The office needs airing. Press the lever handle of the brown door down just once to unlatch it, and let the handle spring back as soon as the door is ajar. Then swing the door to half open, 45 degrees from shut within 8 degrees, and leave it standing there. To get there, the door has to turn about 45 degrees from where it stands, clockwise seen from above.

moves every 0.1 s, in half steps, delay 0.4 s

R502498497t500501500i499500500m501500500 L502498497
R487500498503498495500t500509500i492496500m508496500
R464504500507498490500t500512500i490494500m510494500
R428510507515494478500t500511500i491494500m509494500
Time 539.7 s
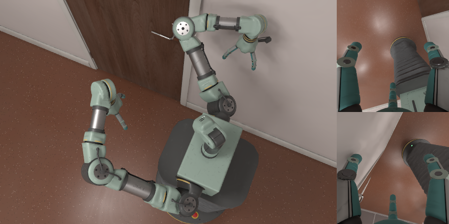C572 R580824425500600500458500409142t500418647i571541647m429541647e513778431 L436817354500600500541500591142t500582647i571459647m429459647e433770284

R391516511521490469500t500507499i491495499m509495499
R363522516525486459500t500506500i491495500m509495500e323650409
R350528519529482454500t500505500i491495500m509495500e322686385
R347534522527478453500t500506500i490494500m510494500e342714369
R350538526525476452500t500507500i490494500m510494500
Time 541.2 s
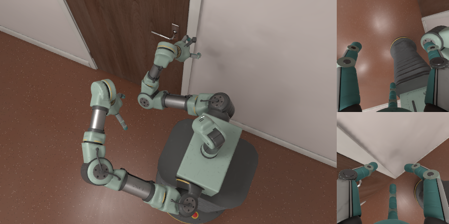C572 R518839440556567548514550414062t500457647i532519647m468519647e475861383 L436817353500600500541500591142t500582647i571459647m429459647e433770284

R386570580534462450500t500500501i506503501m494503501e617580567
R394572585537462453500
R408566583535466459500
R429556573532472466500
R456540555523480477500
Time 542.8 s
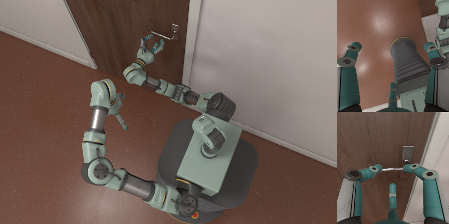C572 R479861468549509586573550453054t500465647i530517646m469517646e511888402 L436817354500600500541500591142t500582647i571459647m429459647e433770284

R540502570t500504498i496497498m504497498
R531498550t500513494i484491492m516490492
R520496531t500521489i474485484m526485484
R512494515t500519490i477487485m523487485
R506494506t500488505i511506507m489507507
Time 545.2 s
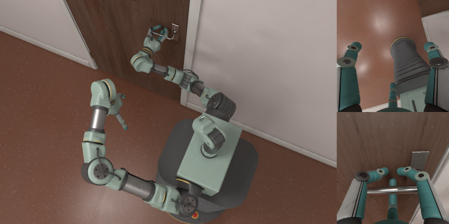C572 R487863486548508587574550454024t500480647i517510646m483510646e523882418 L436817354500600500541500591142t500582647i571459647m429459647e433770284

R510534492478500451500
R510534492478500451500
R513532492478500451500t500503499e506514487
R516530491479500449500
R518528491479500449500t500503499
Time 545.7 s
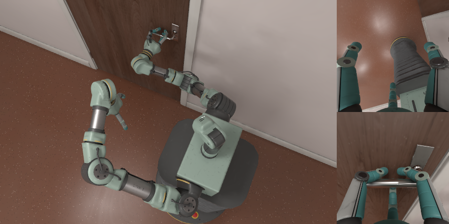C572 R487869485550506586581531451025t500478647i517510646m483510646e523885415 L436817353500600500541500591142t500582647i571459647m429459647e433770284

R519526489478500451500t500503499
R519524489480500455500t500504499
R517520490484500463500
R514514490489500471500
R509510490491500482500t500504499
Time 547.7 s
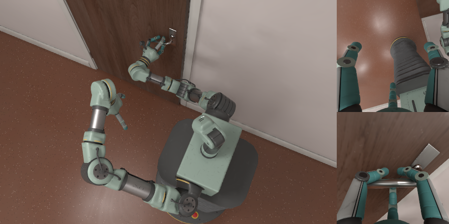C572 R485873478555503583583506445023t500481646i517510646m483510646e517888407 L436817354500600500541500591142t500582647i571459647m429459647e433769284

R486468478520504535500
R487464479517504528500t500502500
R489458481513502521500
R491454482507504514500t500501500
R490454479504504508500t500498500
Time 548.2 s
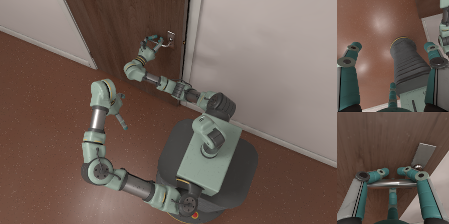C572 R481868475556507582575537445023t500482646i517510646m483510646e511886405 L436817354500600500541500591142t500582647i571459647m429459647e433770284

R488458478
R486470474502504501500t500498500
R483482472
R479490464501504498500
R469492453503504499500t500499501m501499500
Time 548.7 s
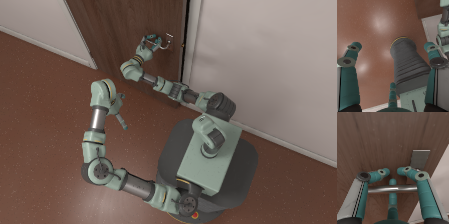C572 R479861472557509581569549446023t500482646i517510646m483510646e506884403 L436817354500600500541500591142t500582647i571459647m429459647e433770284

R456494436503506499500
R447494425503506499500m503498499
R442494422503508499500
R441494426m504497498
R449494436500506500500m504497498e440472438
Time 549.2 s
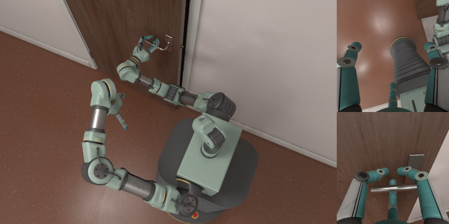C572 R475859466559508580567550445026t500480647i517510646m480512648e500883397 L436817354500600500541500591142t500582647i571459647m429459647e433770284

R458494448500506500500m504496498
R468496459m504497498
R477496470
R485498480501502498500
Rm500500501
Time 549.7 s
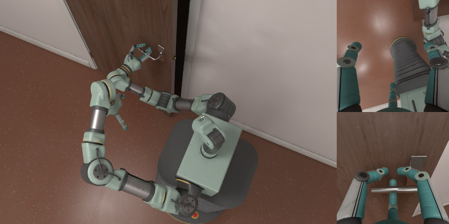C572 R465859453563507578565550443025t500480647i517510646m482511647e489880384 L436817353500600500541500591142t500582647i571459647m429459647e433770284

R495498489m498501501
R493498488
hold
R497498493
hold
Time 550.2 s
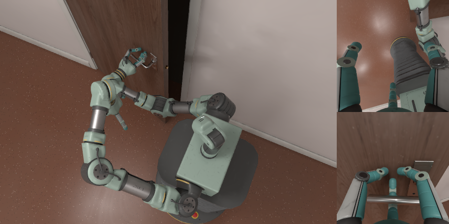C572 R460858448564506576564550442022t500480647i517510646m485509646e485878380 L436817353500600500541500591142t500582647i571459647m429459647e434770284

hold
hold
hold
hold
hold
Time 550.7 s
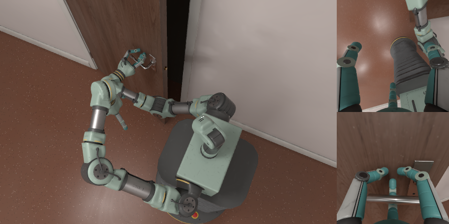C572 R459858447564506576564550442024t500480647i517510646m483509646e485877379 L436817353500600500541500591142t500582647i571459647m429459647e434770284

R503498499
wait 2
R497504493t500492499i507505500m492505500 Lt500492500i493504500m507504500
R493510486t500485499i513508500m486508500 Lt500488500i489506500m511506500
R487516479t500487500i512507500 Lt500489500i490506500m510506500
R484518474 Lt500492500i491505500m509505500
R482516473 Lt500494500i490506500m510506500
R479510471502498501500 Lt500495500i490506500m510506500
R475504462508492503500 Lt500494500i491505500m509505500
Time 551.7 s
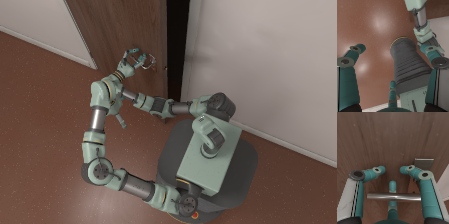C572 R458860446564506576564550442048t500467646i527516646m472516646e484877378 L436817353500600500541500591125t500571647i561465647m439465647e433770284

R472498452517482504500 Lt500493500i490506500m510506500
R474492442534468506500 Lt500492500i490506500m510506500
R478488432548454508500 Lt500492500i490506500m510506500
R485486429558442510500 Lt500491500i490506500m510506500
R490486428563436511500e600574548 Lt500491500i490505500m510505500
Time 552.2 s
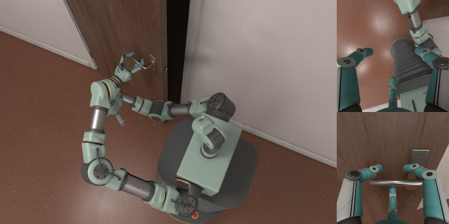C572 R454862440562504578566552445054t500465647i530518646m469517646e483877374 L436817353500600500541500591096t500560647i547473647m453473647e433770284

R498486431564434509500e606562569 Lt500492500i495503500m505503500
R502488433564434509500e603546584 Lt500488500i496502500m504502500
R509488433564434509500e598532590 Lt500498499i498501499m502501499
R512488433565434510500e592516596 L502500501t500491498i486508496m514508496
R517486429565436510500e584504598 L503510517506502494500t500496500i499500500m501500500
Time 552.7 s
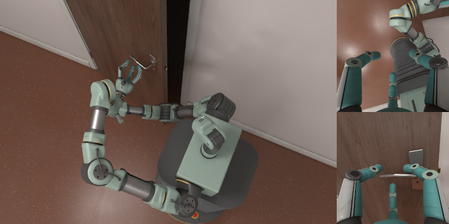C572 R449859428533477592573568491054t500465647i530518646m469517646e498890378 L436817353500600500541500591065t500547647i533481647m467481647e433770284

R522484425565436510500 L505522539514506490500
R530482416565436510500 L507542572525510481500t500498501
R539480406563436511500 L510560599534514475500
R554480392555444511500 L513572617541514472500
R566480381544456510500 L517578625545514470500i501500500m499500500
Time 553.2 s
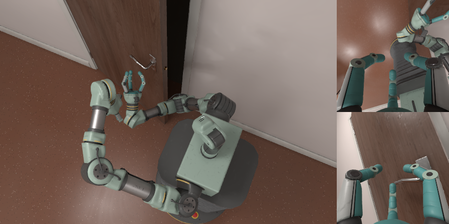C572 R450856415498441580560564549054t500465647i530518646m469517646e516894395 L437818355502600502542497591052t500537647i528483646m472483646e433771285

R578484370523478506500 L519578626547510469500
R586486370505500503500e539548432 L523578627548508468500
R579492382487516501500e529560399 L524578625550506469500
R567494408481524499500 L529580626550504469500
R545496441484520499500 L530580627551502471500
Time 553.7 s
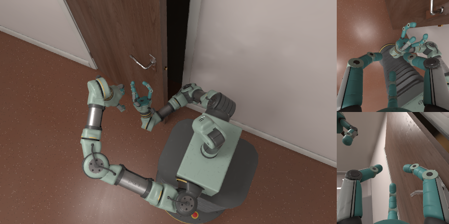C572 R459852395479417552533544583055t500465647i530518646m469517646e528894405 L439831377520595525547469583055t500535647i530482647m470482647e427790294

L532580628552498473500
R512498489496506499500 L536580628554496474500
L539578625555492476500
L536568607549492480500
L532554585542492485500
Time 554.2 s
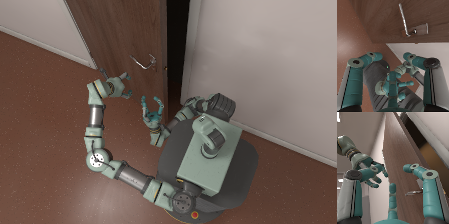C572 R471852379484422561542551576055t500465647i530518646m469517646e533903388 L445846402539577551540436566055t500535647i531482647m469482647e426815303

L521534551
L512516525
L506504509507498497500
hold
hold
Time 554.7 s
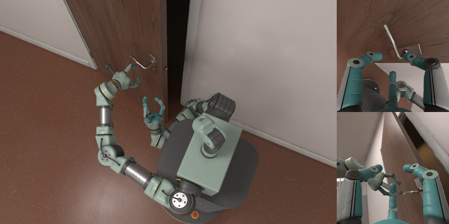C572 R471852379485423562542551575055t500465647i530518646m469517646e533904387 L451858423545553572528415545055t500535647i531482647m469482647e434838311

hold
hold
hold
L503496495
L504494493
hold
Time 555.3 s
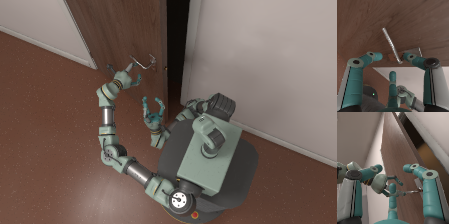C572 R471852379485423562542551575055t500465647i530518646m469517646e533904387 L451859424545550574526414543055t500535647i531482647m469482647e435840312

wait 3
L512510515t500493500i494504500m506504500
L523524535t500487500i489506500m511506500
L537538556t500487500i489506500m511506500
L545546566t500496498i495503498m505503498
L542544562t500485494i481511491m519511491
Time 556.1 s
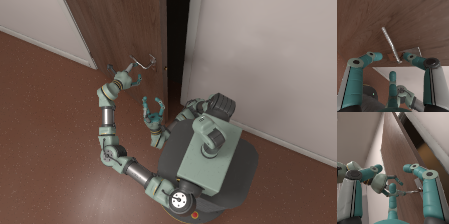C572 R471852379485423562542551575055t500465647i530518646m469517646e533904387 L452859424545550574526414543054t500535647i530482647m470482647e434840311

L536538551t500496499i495503498m505503498
L525528531t500490497i490506496m510506496
L515522517
Lt500491496i492505496m508505496
Lt500507504i509495505m491495505
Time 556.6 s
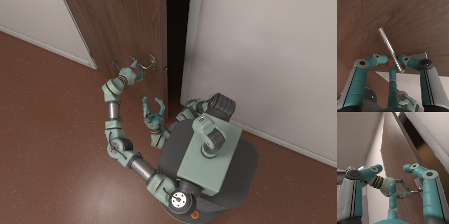C572 R471852379485423562542551575055t500465647i530518646m469517646e533904387 L458866434545550574526413543017t500520645i512493643m487491643e444842322

Lt500510505
Lt500510505
L502496497t500503501
hold
Lt500499499
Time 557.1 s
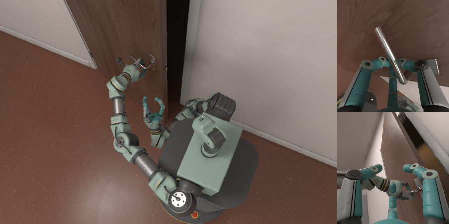C572 R471852379485423562542551575055t500465647i530518646m469517646e533904387 L460870438545550574526414543011t500515645i511494643m489494643e447842325

L501500496
L499504494
L498508492
L496510488499500502500
L491512482
L484510474
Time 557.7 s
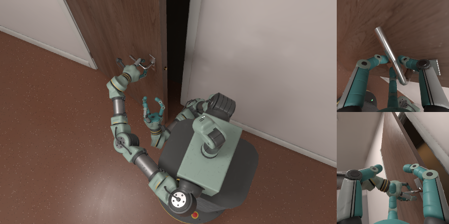C572 R471852379485423562542551575055t500465647i530518646m469517646e533904387 L460870438545550574526414543024t500520647i517490646m483490646e447843325

L472508467499498502500t500499500
L461504457t500497499
L447504447499496502500t500495498
L435502439499496502500
L422500430496494502500t500494498
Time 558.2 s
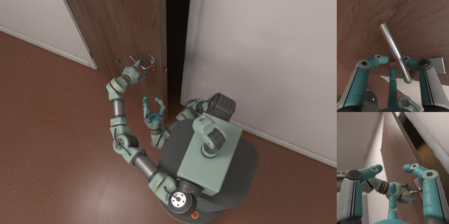C572 R471852379485423562542551575055t500465647i530518646m469517646e533904387 L458872436545551573527414543026t500524648i517490646m483490646e446844323

L412500423496494502500
L404498421496494502500t500495499e455502438
L397498421496494502500
L393498423496494502500
L393496426496492502500
